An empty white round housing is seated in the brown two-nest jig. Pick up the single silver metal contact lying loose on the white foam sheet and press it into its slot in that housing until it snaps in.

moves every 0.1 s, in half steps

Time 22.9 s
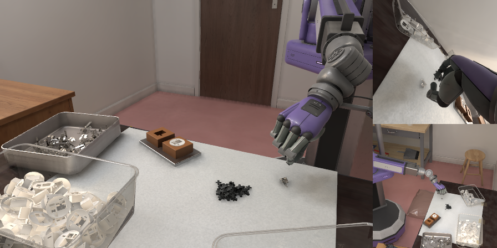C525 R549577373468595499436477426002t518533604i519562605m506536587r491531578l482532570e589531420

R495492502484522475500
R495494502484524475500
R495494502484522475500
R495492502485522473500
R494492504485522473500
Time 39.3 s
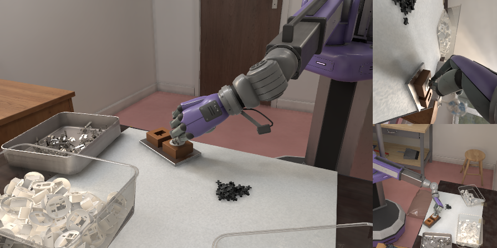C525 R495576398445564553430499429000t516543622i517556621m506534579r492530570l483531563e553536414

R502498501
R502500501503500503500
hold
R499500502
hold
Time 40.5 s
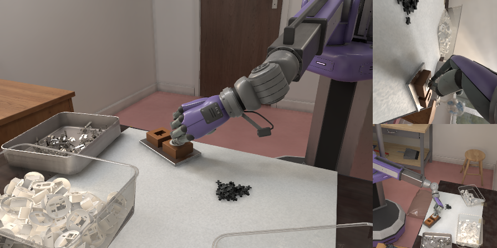C525 R495576398444562554430499429000t517541622i517557621m506534578r491529571l482531563e554537414

Rt500499500
Rt499495500i499505501m500500501r500501500
Rt499490500i499508501m500501503r500501503l500501502
Ri499507501m500501505l500501504
Rt499494500m500501505r500501503l500501504
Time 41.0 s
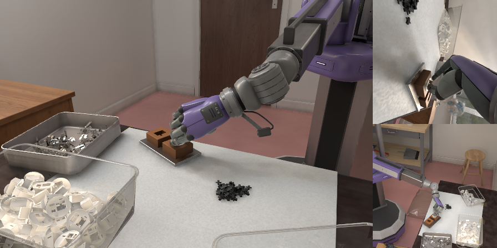C525 R495576398444562554430499429001t516533622i516564622m506534581r492530573l482531565e554537414

Rt499497500m500501503r500501503l500501504
Rm500501503r500501503
Rm500501503l500501502
Rm500501502r500500502l500501502
hold
Rl500500502
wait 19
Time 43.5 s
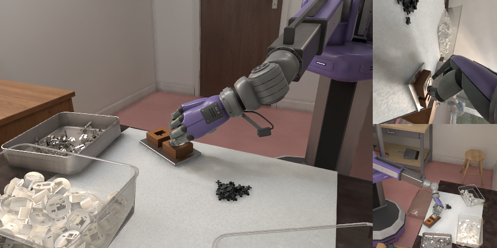C525 R495576398444562554430499429006t515530622i516565622m506536587r492531578l482532570e554537414

R501482503496502494500
R499468502490502488500
R499462504486502486500
R499468504490502488500
R499480502494502493500
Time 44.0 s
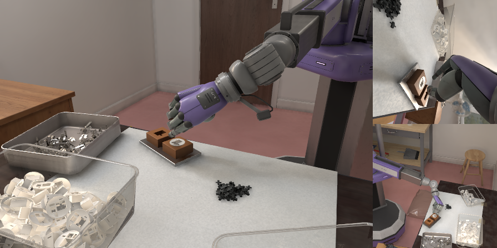C525 R495571398450570550429500430006t515530622i516565622m506536587r492531578l482532570e551528416

hold
hold
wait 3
Rt500499501i500502501
Rt500490502i499511501
Rt500477502i499524499
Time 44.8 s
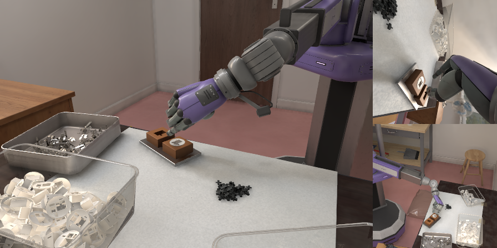C525 R495570398451572550428500430010t515528623i515569623m506536587r492531578l482532570e551528416

Rt500467500i500532496
Rt500470498i501527495
Ri501515496
hold
hold
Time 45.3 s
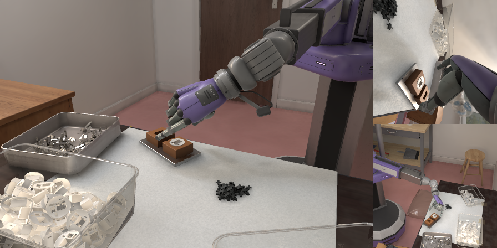C525 R495570398451572550428500430064t515491622i516603618m506536587r492531578l482532570e551528416

hold
R500498504494502493500t500503500i500497501
R502498507488502487500t500507500i500494502
R501498509485502484500t500510500i500491503
R503500510482504480500t500510500i499490503
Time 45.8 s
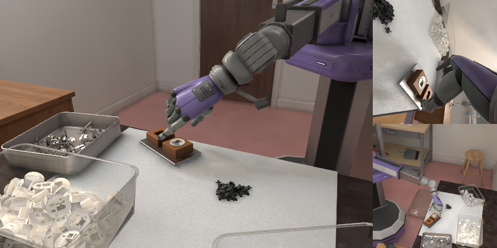C525 R495570399459580544427501431052t515499622i516596621m506536587r492531578l482532570e549525418

R503500510481504478500t500510496i499490498
R502500511481504478500t500511488i500491493
R500500511479504477500t500510487i500491487
R500500511479504477500t501509489i501491486
R500500511480504475500i502491490
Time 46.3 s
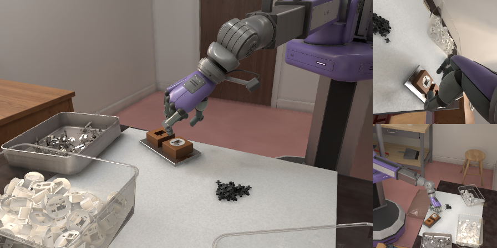C525 R496571401479593530425504434028t516515608i516580608m506536587r492531578l482532570e542520426

R502502511481504476500t501505497i501496496
R502502511481504478500t501504498i501497499
R502502511481504478500t501509498i501494498m500500499r500499498l501500499
R502502511481504478500t500501500i500498500m500501500r499500500l501500500
R500502511480504480500t500500499l500500501
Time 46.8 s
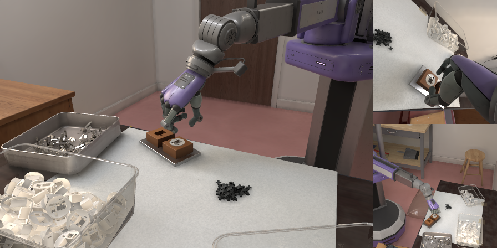C525 R497573403500599514424509435018t517522606i517574605m506536586r491531578l482532570e534519434

R501502509483504483500m500500501
R499500508490502488500i500501500
R500498504494502493500
hold
R501498503500500500500
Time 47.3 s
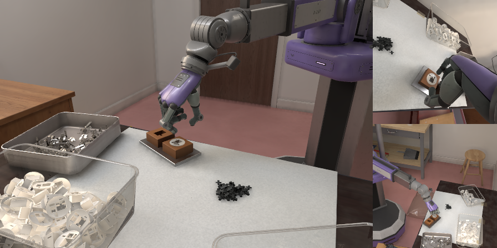C525 R498573403508599506424510436020t517521605i517575605m506536587r491531579l481532571e531519438

hold
R501502503
R499514502
R499526504
R499526504
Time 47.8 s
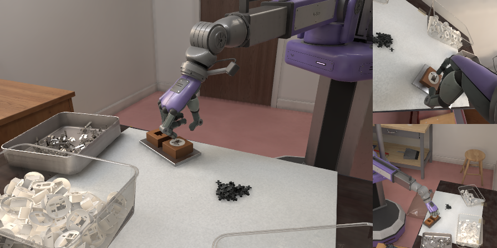C525 R497577404508599507424510436020t517521605i517575605m506536587r491531579l481532571e530521438

R501520503
R501512503
R501510503
R501510503
R501512503
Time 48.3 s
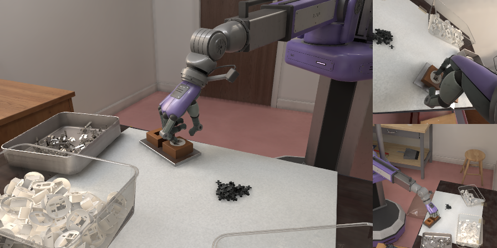C525 R497580404507600506424510436019t517521605i517574604m506536587r491531579l481532571e530525438

hold
Ri499503502
Ri499503503
Ri499504503
R501506503i499504504
R501490503
R501474503i499505504
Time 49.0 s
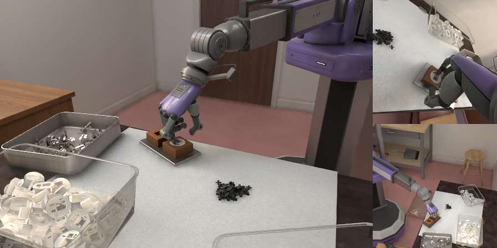C525 R497579404507600506424510436020t517521605i516576606m506536587r491531579l481532571e531524439

R499464502i499503502
R499464502i500499499
R501478503
R501490503i501498498
hold
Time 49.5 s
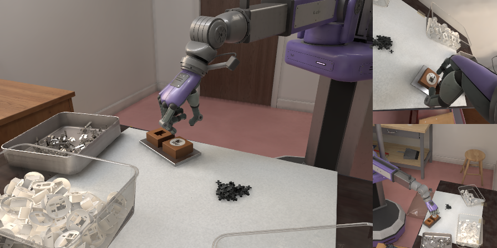C525 R497573404508599507424510436020t517521605i517576606m506536587r491531579l481532571e530519439

hold
R493482497
R481466493
R459460484
R441466475
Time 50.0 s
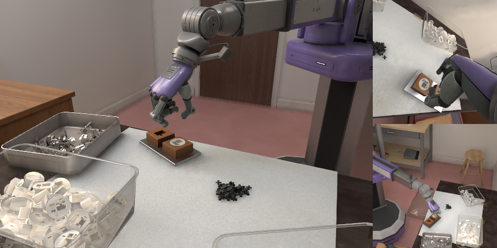C525 R491567401508599507424510436020t517521605i517576605m506536587r491531579l481532571e526514436

R430472471
R432476472
R446482479
R464488486
R483492494
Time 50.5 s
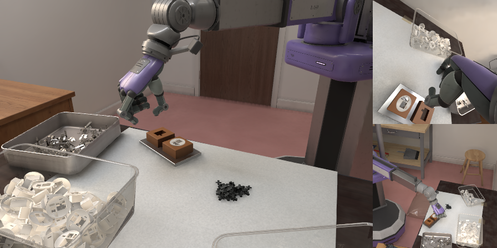C525 R477563395508599507424511436020t517521605i517576605m506536587r491531579l481532571e511510429

hold
hold
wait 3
R503498503
hold
hold
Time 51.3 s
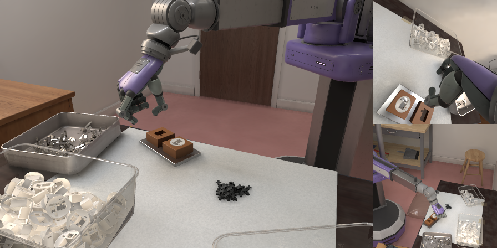C525 R477563395508599507424510436020t517521605i517576605m506536587r491531579l481532571e511510429

hold
hold
hold
hold
hold
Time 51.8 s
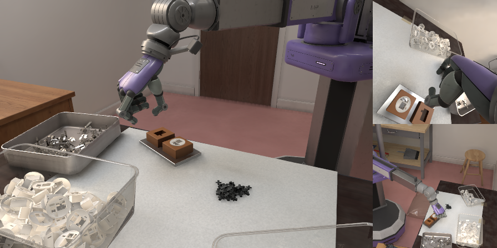C525 R477563395508599507424510436020t517521605i517576605m506536587r491531579l481532571e511510429

hold
hold
hold
hold
hold
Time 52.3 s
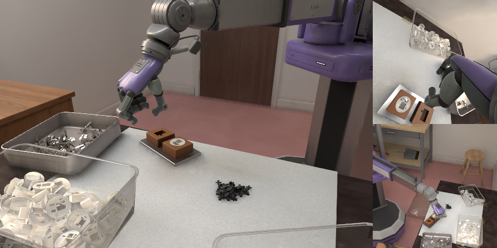C525 R477563395508599507424510436020t517521605i517576605m506536587r491531579l481532571e511510429

done
